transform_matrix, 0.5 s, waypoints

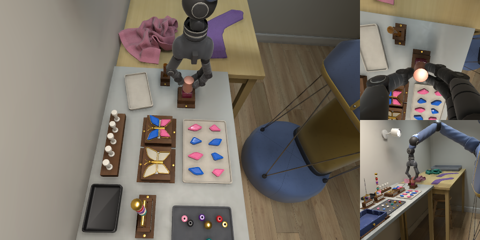R 734 -106 104, 0 0 -100, -99 12 0, 23, tips 0 -24 176, 15 20 178, -15 22 178. Camera 873 327 637, -14 -47 -87, -98 18 6
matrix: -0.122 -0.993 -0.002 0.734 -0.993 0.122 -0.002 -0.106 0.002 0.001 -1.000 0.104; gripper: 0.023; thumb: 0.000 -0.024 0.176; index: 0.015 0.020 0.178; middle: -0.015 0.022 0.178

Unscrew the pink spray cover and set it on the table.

matrix: 0.760 -0.650 0.002 0.734 -0.650 -0.760 -0.002 -0.103 0.003 0.000 -1.000 0.104; gripper: 0.008; thumb: 0.000 0.003 0.164; index: 0.015 -0.001 0.170; middle: -0.015 -0.002 0.169
